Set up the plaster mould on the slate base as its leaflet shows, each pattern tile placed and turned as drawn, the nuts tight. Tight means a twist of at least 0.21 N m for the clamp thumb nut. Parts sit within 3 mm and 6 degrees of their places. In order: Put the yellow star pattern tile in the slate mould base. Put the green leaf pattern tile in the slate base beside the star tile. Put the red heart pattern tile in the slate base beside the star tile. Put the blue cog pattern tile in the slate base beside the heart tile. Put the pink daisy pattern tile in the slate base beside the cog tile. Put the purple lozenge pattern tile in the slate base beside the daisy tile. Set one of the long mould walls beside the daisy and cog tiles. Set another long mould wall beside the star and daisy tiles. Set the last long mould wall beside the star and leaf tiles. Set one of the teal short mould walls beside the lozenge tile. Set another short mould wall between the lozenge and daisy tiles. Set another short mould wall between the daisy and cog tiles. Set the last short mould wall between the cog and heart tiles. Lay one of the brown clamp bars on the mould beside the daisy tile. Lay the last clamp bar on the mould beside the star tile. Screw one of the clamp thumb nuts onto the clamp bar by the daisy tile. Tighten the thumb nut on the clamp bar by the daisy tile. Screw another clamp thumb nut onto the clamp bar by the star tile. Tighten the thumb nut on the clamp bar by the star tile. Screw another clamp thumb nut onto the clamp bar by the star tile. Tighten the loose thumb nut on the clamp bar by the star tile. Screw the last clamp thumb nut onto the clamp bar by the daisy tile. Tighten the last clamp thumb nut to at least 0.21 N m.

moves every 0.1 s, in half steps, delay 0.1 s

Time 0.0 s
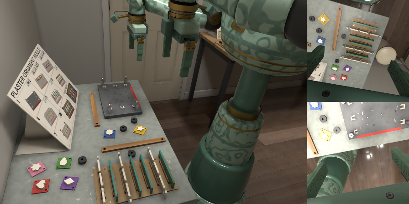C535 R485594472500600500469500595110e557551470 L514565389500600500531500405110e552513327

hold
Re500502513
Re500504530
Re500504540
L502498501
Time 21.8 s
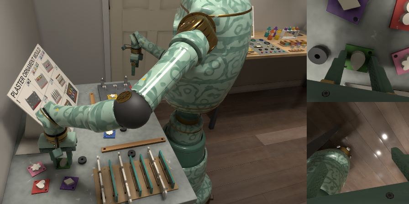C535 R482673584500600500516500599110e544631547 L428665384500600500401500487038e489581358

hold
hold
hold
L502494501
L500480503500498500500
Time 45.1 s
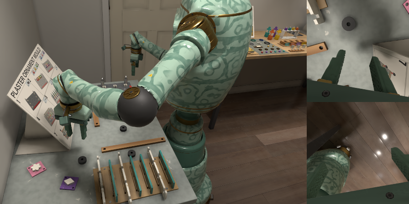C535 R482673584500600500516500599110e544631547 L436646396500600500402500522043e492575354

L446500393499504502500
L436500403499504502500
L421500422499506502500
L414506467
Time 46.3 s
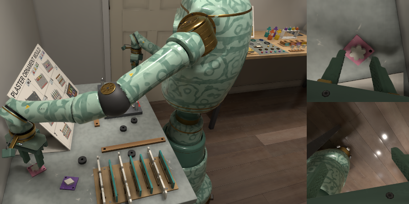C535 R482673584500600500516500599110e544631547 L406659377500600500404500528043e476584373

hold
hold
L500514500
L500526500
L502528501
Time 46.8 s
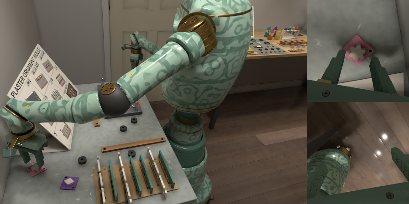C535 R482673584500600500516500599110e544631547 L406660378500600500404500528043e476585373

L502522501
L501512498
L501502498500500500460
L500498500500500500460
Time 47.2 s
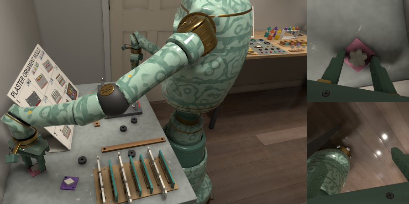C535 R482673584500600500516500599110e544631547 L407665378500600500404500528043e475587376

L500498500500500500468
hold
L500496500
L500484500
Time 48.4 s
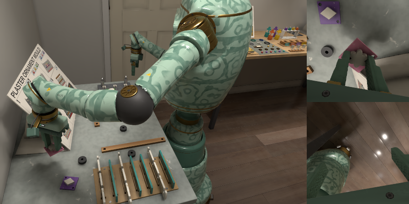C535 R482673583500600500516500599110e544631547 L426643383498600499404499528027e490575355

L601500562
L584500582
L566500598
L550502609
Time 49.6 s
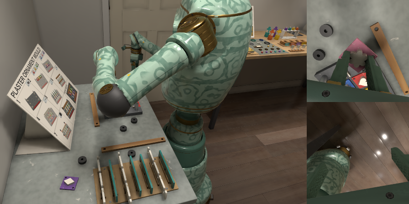C535 R482673584500600500516500599110e544631547 L460644448500600500411500546027e476586374

L532498613502520501500
L532498613502522501500
L532502613502522501500
L530514606503518500500e494524606
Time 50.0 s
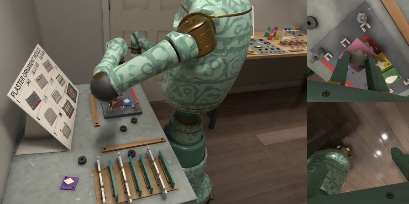C535 R482673584500600500516500599110e544631547 L467644472500600500419500559027e467590397

L528530595501516498500e511532594
L519544567502512501500e520538566
L510550536502506501500e524536534
L505544514
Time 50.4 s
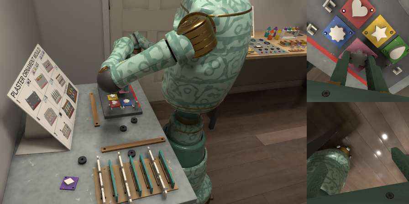C535 R482673584500600500516500599110e544631547 L471651490500600499426500567027e467596417

L500530503
L501514498502502501500
hold
L501500498500500500500
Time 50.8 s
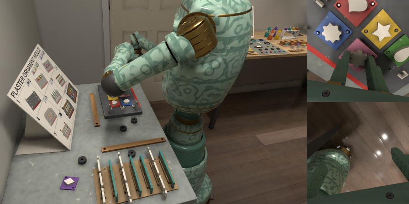C535 R482673584500600500516500599110e544631547 L472656491500600500427500568027e470600419

hold
L500500500
L500504500
L502508501
L502510501
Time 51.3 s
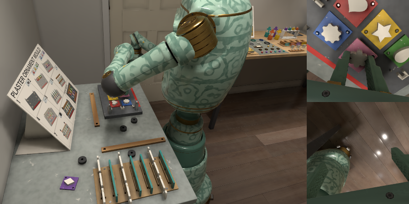C535 R482673584500600500516500599110e544631547 L472657491500600500427500568027e470600419

L500510500
L501510498
L501510498
L500506500
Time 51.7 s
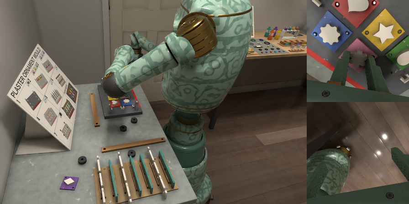C535 R482673584500600500516500599110e544631547 L472660491500600500427500568027e471602419

L500504500
hold
hold
L501500498500500500511
hold
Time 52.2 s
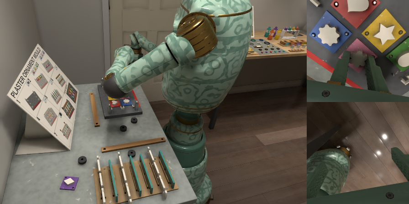C535 R482673584500600500516500599110e544631547 L472660492500600500427500568027e472602419

hold
hold
L500496500
L500482500
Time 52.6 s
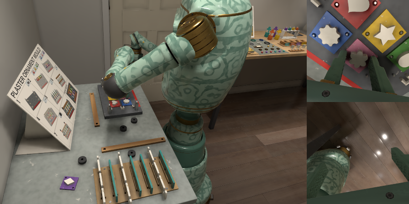C535 R482673584500600500516500599110e544631547 L472660491500600500427500568038e472602419

L498464496500500500496
L492442471
L485430441500502500500
L475448411500504500500
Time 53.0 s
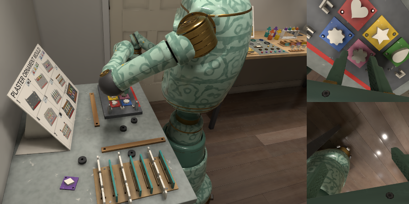C535 R482673584500600500516500599110e544631547 L471651487500600500427499568034e469598416

L471474390498506499500e504480392
L469492383498508499500
L468498380498508499500
L468500380498508499500
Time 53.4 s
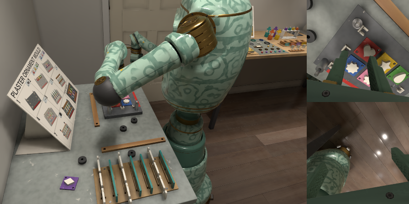C535 R482673584500600500516500599110e544631547 L464646464500600500431499572034e469593394

L468500380500508500500
L467500379500506500500
L467500379498506499500
L468500380498508499500
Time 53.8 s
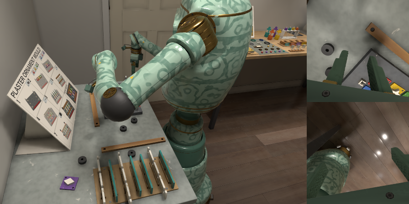C535 R482673584500600500516500599110e544631547 L458646438500600501434499575034e479587371

L467500382500508500500
L467500382500508500500
L467500382499508502500
L468500380499508502500
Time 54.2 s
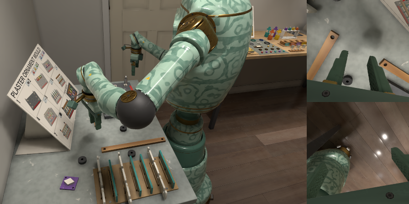C535 R482673584500600500516500599110e544631547 L451646411500600501439500579034e491579355

L467500382500508500500
L467498382500508500500
L469502383499506502500
L469512386499506502500
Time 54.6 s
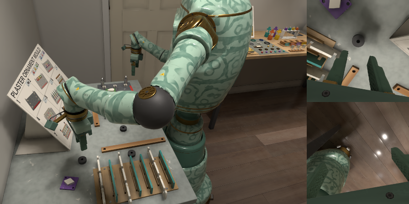C535 R482673584500600500516500599110e544631547 L444646385500600501444500583034e501571348

L472526398500506500500
L480544427
L488556456499502502500
L495548481
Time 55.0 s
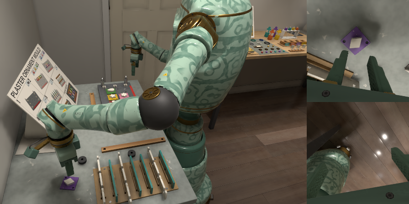C535 R482673583500600500516500599110e544631547 L439653366501600501446500584034e503570346

L500530497
L500516503
L500504503
hold
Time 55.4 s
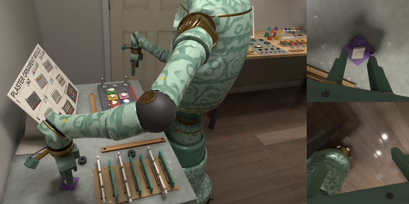C535 R482673584500600500516500599110e544631547 L438659364500600500447500585034e502574348

hold
L502514501
L502528501
L502528501
L502522501
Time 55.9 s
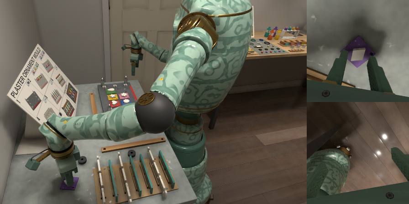C535 R482673584500600500516500599110e544631547 L438662364500600500447500585034e501575349

L500512500
hold
hold
L502498501500500500465
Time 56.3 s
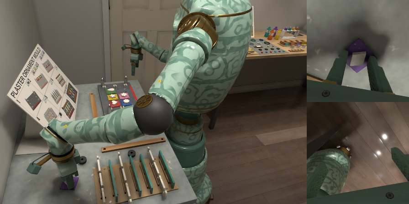C535 R482673584500600500516500599110e544631547 L438665365500600500447500585034e501577349

hold
L500500500
hold
L500496500
L500484500
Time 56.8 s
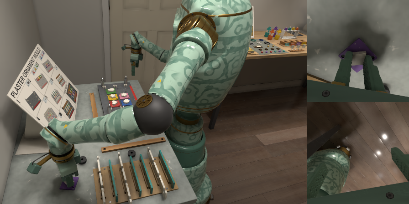C535 R482673584500600500516500599110e544631547 L438665365500600500447500585020e501577349

L500468500
L500444500
L502424501
L500422500
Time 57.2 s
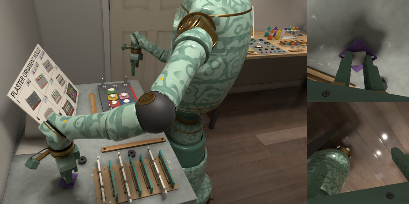C535 R482673583500600500516500599110e544631547 L438658365500600500447500585020e502573348

L500436500
L500454500
L502472501
L500486500
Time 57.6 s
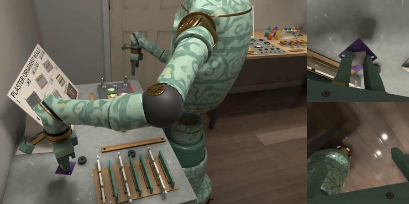C535 R482673584500600500516500599110e544631547 L438644365500600500447500585020e505567345

hold
hold
hold
B499498500
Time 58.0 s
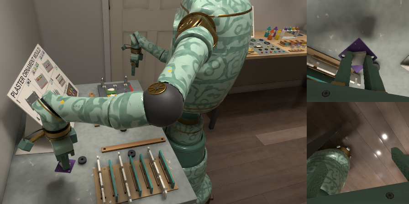C535 R482673583500600500516500599110e544631547 L438643365500600500447500585020e505567345

B496492500
B492483501
B488474501
B485468501
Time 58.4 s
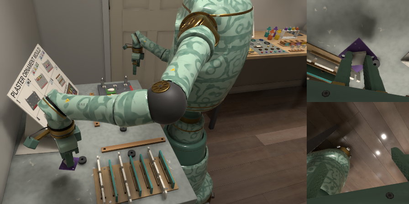C535 R485672588500600500516500599110e546631551 L441643369500600501447500585020e507567348

B482462501
B480458501
B479456501
B480457501
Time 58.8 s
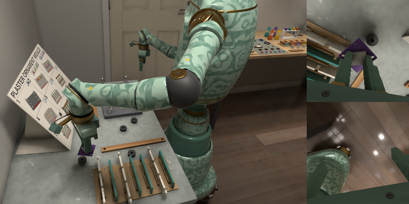C535 R496673603500600500516500599110e556631565 L452643384500600500446500584020e518567363

B481459501
B483464501
B485470501
B489477501
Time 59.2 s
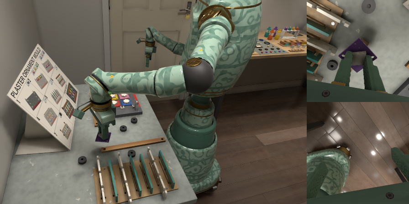C535 R506673619500600500515500599110e566631581 L463643400500600500446500584020e529567379

B494486501
hold
hold
hold
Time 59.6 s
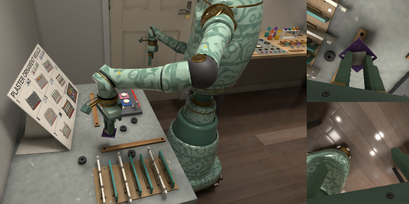C535 R508673623500600500515500599110e570631587 L466643404500600500446500584020e533567385

hold
hold
hold
hold
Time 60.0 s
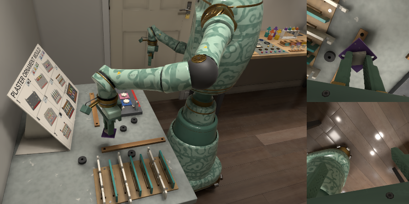C535 R508673623500600500515500599110e570631587 L466643404500600500446500584020e533567385

hold
hold
L501486508
L500474523
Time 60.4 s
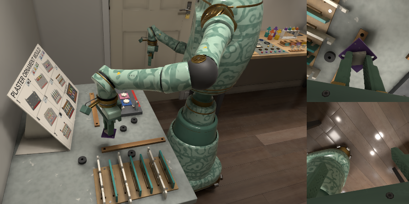C535 R508673623500600500515500599110e570631587 L466643404500600500446500584020e533567385

L502474557500498500500
L502480590500494500500
L503488608500490500500
L502494615501490498500
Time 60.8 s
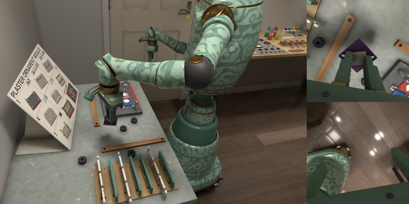C535 R508673623500600500515500599110e570631587 L466638418499600500443500582020e531567386

L503498618501490498500
L504500619500488500500
L503500618500488500500
L503498618500488500500
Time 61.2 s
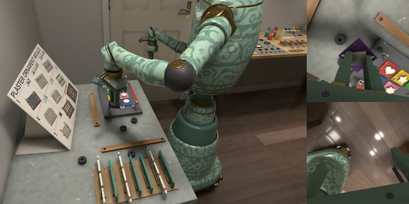C535 R508673623500600500515500599110e570631587 L467637444500600500436500577020e520574393

L502498620500488500500
L503500618500488500500
L504500616500488500500
L503500618500488500500
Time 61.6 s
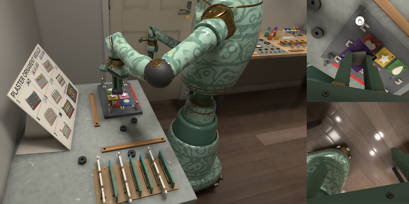C535 R508673623500600500515500599110e570631587 L467637470500600500430500571020e507581406

L503502618502488501500
L502508615502488501500
L504530604500490500500
L503554585500490500500
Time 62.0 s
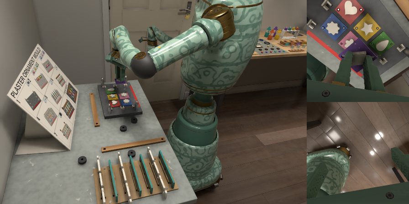C535 R508673623500600500515500599110e570631587 L467639495500600499424500565020e495584426

L503566552
L502564524503498502500
L502550507
L501530498
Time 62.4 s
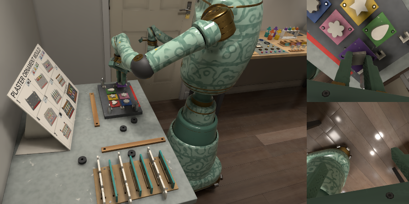C535 R508673623500600500515500599110e570631587 L467652505500600500421500562020e495592439

L501514498
hold
hold
hold
L501508498500498500500
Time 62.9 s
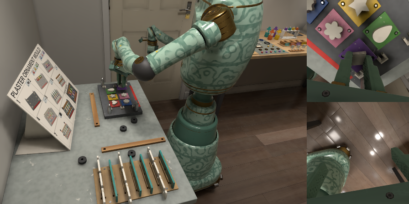C535 R508673623500600500515500599110e570631587 L467655505500600500421500562020e496594439

L504516498
L504518498
L503514500
L500512500
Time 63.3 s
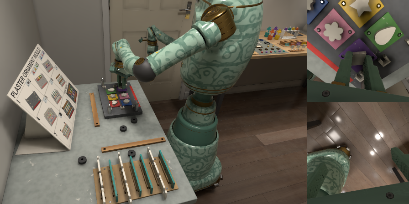C535 R508673623500600500515500599110e570631587 L468658505500600500421500561020e497596439

L500508500
L500506500
L500504500
hold
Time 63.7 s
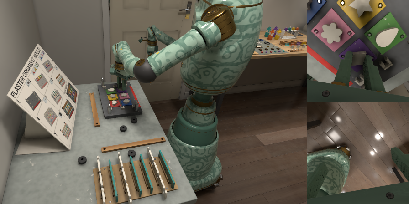C535 R508673623500600500515500599110e570631587 L468660505500600500421500561020e497597439

hold
L501502498498500499511
hold
hold
hold
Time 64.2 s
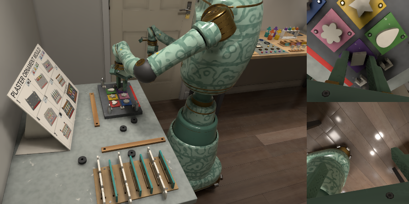C535 R508673623500600500515500599110e570631587 L468660505500600500421500561031e497597440

L500490500
L500476500
L504454488500498500489
L510434467500494500500
